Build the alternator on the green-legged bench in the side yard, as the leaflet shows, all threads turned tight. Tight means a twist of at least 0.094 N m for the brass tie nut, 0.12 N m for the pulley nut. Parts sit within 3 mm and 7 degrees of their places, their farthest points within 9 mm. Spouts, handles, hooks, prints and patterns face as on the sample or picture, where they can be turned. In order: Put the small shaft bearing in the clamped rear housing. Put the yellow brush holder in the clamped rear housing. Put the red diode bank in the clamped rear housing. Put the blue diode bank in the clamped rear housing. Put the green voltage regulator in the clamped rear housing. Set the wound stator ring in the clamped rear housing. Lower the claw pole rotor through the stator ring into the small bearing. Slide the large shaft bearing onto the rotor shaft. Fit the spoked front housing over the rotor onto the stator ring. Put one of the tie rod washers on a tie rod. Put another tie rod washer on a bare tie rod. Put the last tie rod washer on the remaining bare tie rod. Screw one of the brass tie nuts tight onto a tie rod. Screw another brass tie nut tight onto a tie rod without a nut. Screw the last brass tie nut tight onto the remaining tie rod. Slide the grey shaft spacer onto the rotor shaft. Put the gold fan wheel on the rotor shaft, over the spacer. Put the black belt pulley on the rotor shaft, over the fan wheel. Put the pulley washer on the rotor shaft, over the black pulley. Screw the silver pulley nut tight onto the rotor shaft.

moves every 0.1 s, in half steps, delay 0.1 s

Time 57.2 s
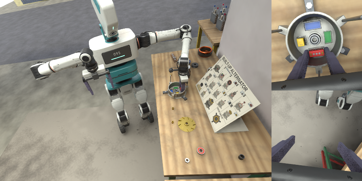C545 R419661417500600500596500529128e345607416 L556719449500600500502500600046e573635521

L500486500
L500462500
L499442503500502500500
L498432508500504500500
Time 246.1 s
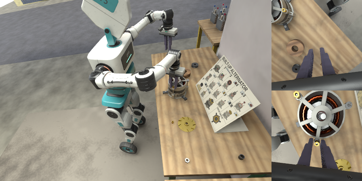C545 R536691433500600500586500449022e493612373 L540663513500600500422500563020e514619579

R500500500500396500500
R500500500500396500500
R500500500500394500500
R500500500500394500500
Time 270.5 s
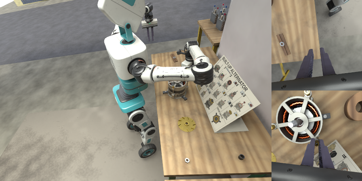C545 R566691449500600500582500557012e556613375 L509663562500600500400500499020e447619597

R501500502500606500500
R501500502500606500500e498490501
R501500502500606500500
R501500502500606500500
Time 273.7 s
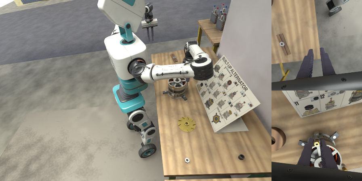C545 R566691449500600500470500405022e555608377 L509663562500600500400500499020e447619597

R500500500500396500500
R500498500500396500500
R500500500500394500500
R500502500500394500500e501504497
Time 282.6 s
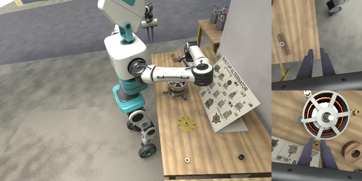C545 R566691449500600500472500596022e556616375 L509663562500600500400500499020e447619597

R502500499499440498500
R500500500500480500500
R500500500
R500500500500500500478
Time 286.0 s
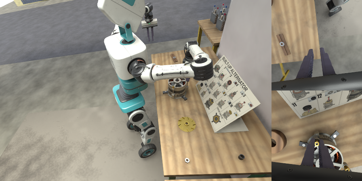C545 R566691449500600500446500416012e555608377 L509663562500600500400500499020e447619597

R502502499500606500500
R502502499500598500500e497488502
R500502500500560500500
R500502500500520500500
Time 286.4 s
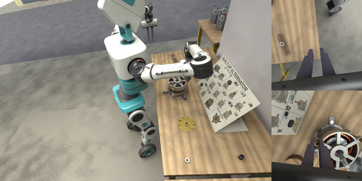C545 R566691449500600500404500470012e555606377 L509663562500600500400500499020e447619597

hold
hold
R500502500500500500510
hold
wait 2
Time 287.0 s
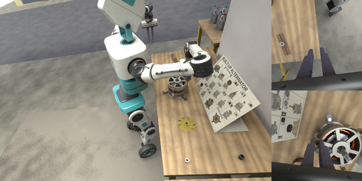C545 R566691449500600500401500488012e555605377 L509663562500600500400500499020e447619597

hold
hold
R500498500500476500500
R500498500500434500500
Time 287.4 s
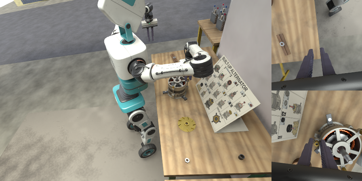C545 R566691449500600500401500485022e555606377 L509663562500600500400500499020e447619597

R502500499500404500500
R502500499500396500500
R500500500500394500500e501504497
R500500500500394500500
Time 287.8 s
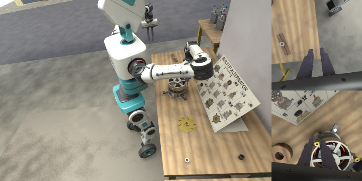C545 R566691449500600500427500431022e555608377 L509663562500600500400500499020e447619597

R500500500502394499500
R500500500502394499500
R500500500500394500500e502504499
R500500500500396500500
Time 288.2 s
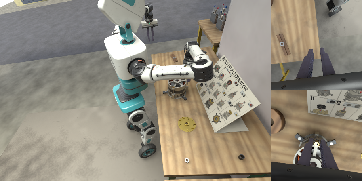C545 R566691449500600500500500400022e556610376 L509663562500600500400500499020e447619597

R500500500500396500500
R500500500500394500500
R501500502500394500500e501504497
R500500500500394500500
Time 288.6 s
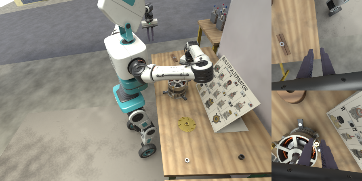C545 R566691449500600500578500438022e556612376 L509663562500600500400500499020e447619597

R500500500500394500500
R500500500500394500500e501504497
R500500500500396500500
R500500500500396500500
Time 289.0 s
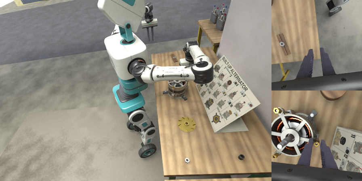C545 R566691449500600500599500514022e556613376 L510663562500600500400500499020e447619597

R500500500500394500500
R500500500500394500500e499502496
R500500500500394500500
R500500500500394500500
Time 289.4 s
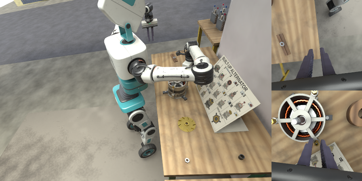C545 R566691449500600500559500581022e556614375 L510663562500600500400500499020e447619597

R500500500500394500500e501504502
R500500500500396500500
R500500500500396500500
R500500500500394500500
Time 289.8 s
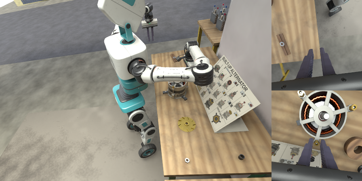C545 R566691450500600500483500599022e557615375 L509663562500600500400500499020e447619597

R500498500500418500500e500498500
R500500500500462500500
R500500500
hold
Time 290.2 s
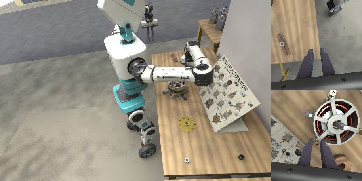C545 R566691449500600500440500580022e557616375 L509663562500600500400500499020e447619597

R500500500500500500478
hold
hold
hold
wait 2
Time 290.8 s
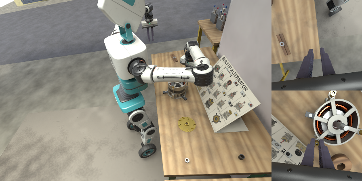C545 R566691449500600500440500580012e557616375 L509663562500600500400500499020e447619597

R500500500500524500500
R500500500500568500500
R500500500500598500500
R500500500500608500500e498492501
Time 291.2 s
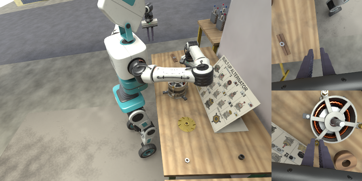C545 R566691449500600500460500592012e557616375 L509663562500600500400500499020e447619597

R500500500500610500500
R500500500500608500500
R500500500500608500500e499492503
R500500500500608500500
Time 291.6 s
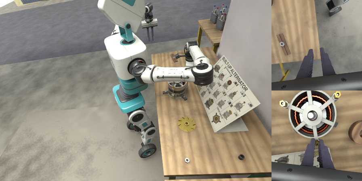C545 R566691449500600500531500595012e556615375 L509663562500600500400500499020e447619597

R500500500500608500500
R501500502500608500500e499492503
R501500502500608500500
R501500502500610500500
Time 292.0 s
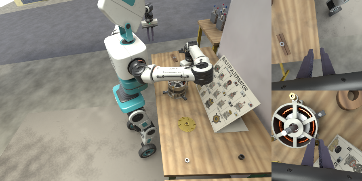C545 R566691449500600500595500532012e556613375 L509663562500600500400500499020e447619597

R501500502500610500500e499490503
R501500502500608500500
R501500502500608500500
R501500502500608500500e498490501
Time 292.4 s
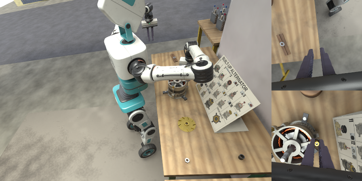C545 R566691449500600500592500461012e556612376 L509663562500600500400500499020e447619597

R501500502500608500500
R501500502502608499500
R501500502502584499500
R501500502500542500500
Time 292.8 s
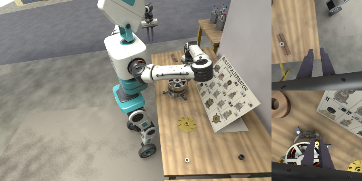C545 R566691449500600500525500403012e556610376 L509663562500600500400500499020e447619597

hold
hold
R501500502500502500510
R501500502500502500508
hold
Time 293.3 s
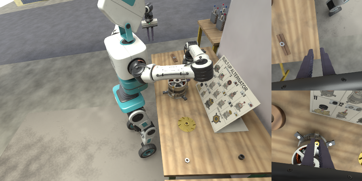C545 R566691449500600500507500400012e556610376 L509663562500600500400500499020e447619597

hold
R502500499500500500500
hold
R499498498
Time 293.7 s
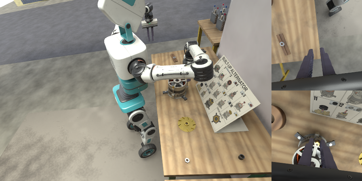C545 R566691450500600500506500400020e556610376 L509663562500600500400500499020e447619597

R498478504500498500500
R494456513e497474509
R481450539500494500500
R462458566500490500506
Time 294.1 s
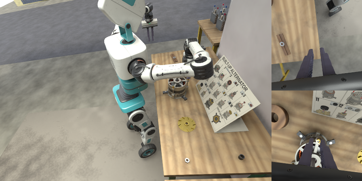C545 R565686451500600500507500400020e555607377 L510663562500600500400500499020e447619597

R440474572500488500500
R421488562500488500500
R407502538500488500500
R407516516501488502500e501486533
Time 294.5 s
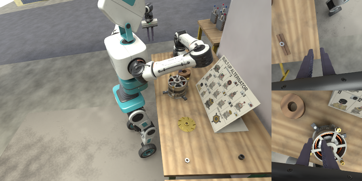C545 R550680466501600500517500401026e558602391 L509663562500600500400500499020e447619597

R432526502501490502500
R460530498501492502500
R482522498
hold
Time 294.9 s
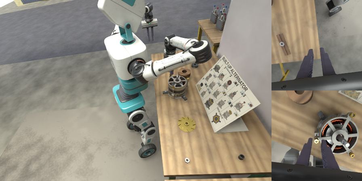C545 R537685467500600500524500403026e559600397 L509663562500600500400500499020e447619597

hold
hold
hold
R502514499
R502528499
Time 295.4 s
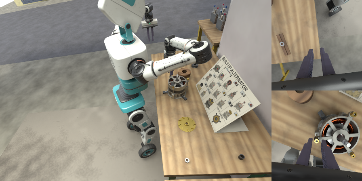C545 R537686467500600500524500403026e559601397 L510663562500600500400500499020e447619597

R501526502
R501516502
R500508500
hold
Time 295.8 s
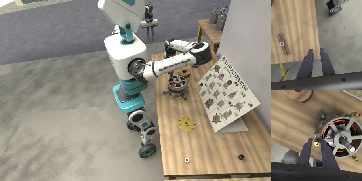C545 R537691467500600500524500403026e560603398 L509663562500600500400500499020e447619597

hold
R500500500500500500474
hold
hold
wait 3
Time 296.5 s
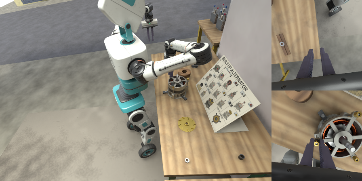C545 R537691467500600500524500403016e560604398 L509663562500600500400500499020e447619597

hold
hold
R502500499500518500500
R502500499500532500500
R502500499500524500500
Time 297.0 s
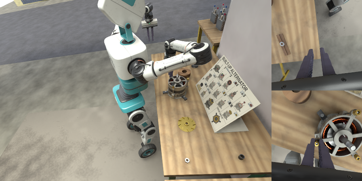C545 R537691467500600500519501402012e560604398 L509663562500600500400500499020e447619597

hold
hold
R502500499497502499510
R502500499497502499508
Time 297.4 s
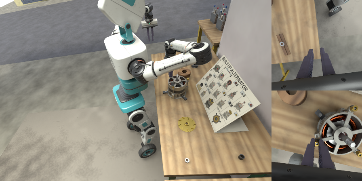C545 R537691467500600501509501400012e560603397 L509663562500600500400500499020e447619597

hold
hold
hold
R500500500500500500500
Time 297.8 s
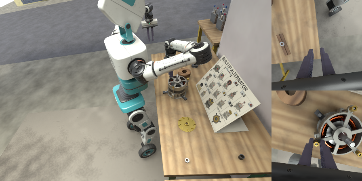C545 R537691466500600500509500400020e560603398 L510663562500600500400500499020e447619597

R498496501
R500474500
R501450497
R505436489
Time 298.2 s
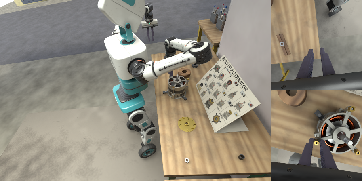C545 R537689466500600500509500400020e559602397 L510663562500600500400500499020e447619597

R509430477500500500518e481470460
R520430455e475478437
R529438432e470494416
R537454415e467512404
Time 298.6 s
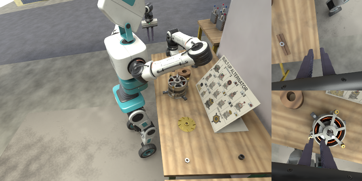C545 R541672459500600500509500400020e555597388 L509663562500600500400500499020e447619597

R541470407e463526402
R545486405e461536406
R545498402
R545506402
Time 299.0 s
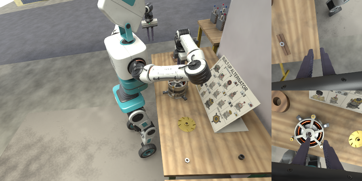C545 R550666439500600501509501400038e547602366 L509663562500600499400500499020e447619597

R545510402
R545514402
R545518402
R545522402
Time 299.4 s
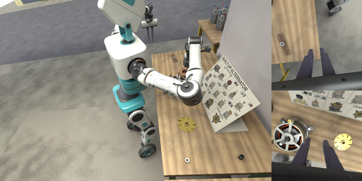C545 R558668420500600501509501400038e536614349 L509663562500600499400500499020e447619597

R544526403
R545528405
R545530405
R545530405
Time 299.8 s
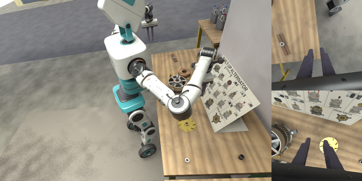C545 R569674396500600501509501400038e525624340 L509663562500600499400500499020e447619597

R545532405
R545534405
R545536405
R544536408
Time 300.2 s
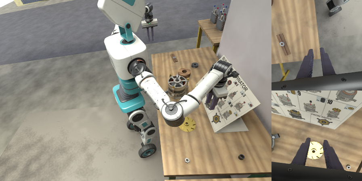C545 R577680378499600501509501400038e517629336 L509663562500600500400500499020e447619597

R544538408e493510500
R544540408e499506503
R544540408e505498504
R543542409e514492507
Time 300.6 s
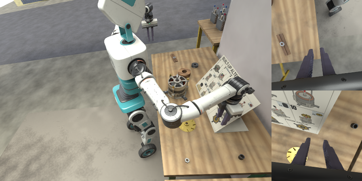C545 R588689355499600501509501400038e516631336 L510663562500600500400500499020e447619597

R543544409
R544546411
R543548413
R543550416499500498500
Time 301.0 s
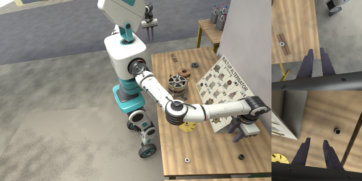C545 R595698338499600501509501400038e521629338 L509663562500600500400500499020e447619597

R540550420e567488542
R531546438e558496540
R524536460
R514520481496500498500
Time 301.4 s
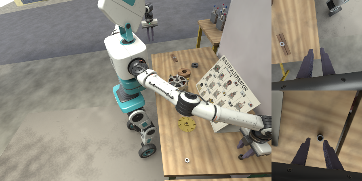C545 R603709320499600501509501400038e534627346 L510663562500600500400500499020e447619597

hold
hold
hold
R500518500
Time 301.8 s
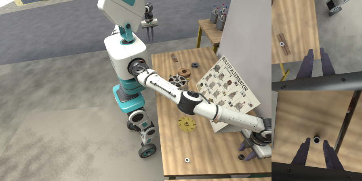C545 R604711319500600500509500400038e537628348 L509663562500600500400500499020e447619597

R500534500
R500532500
R500520500
R500510500
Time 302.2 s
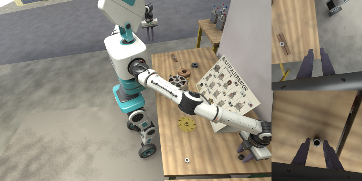C545 R604717319500600500509500400038e538630349 L510663562500600500400500499020e447619597

hold
hold
R500500500500500500462
hold
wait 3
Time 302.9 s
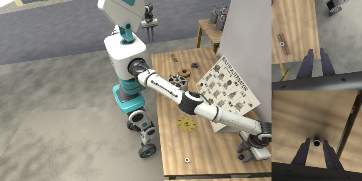C545 R604717319500600500509500400038e538630349 L509663562500600500400500499020e447619597

hold
hold
hold
R494478506
R487454516
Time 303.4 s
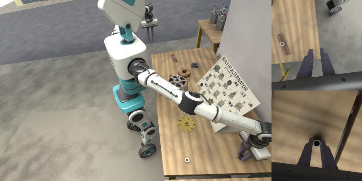C545 R604717319500600500509500400022e538630349 L510663562500600500400500499020e447619597

R472448538
R460454558501500502500
R452458573
R448458581
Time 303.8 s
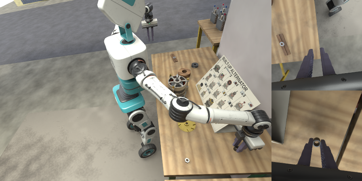C545 R598706329501600499509499400022e525628340 L509663562500600500400500499020e447619597

R445460587
R445462590
R447462591
R449464592
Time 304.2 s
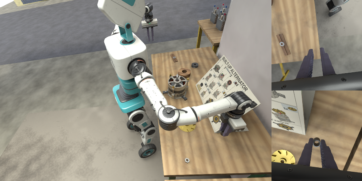C545 R586697348501600499508499400022e513633334 L509663562500600500400500499020e447619597

R449466592
R450466594
R451466596
R452468597
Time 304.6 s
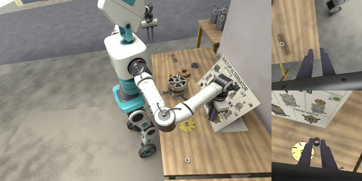C545 R575689367501600499508499400022e509634333 L509663562500600500400500499020e447619597

R455468598
R456468599
R457470601
R460470602
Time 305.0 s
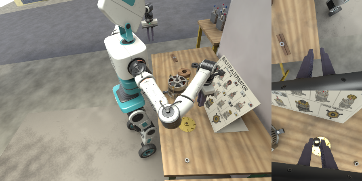C545 R566682389501600499508499400022e514631335 L509663562500600500400500499020e447619597

R461470600
R462472602e564454539
R464472604
R466472604501500502500
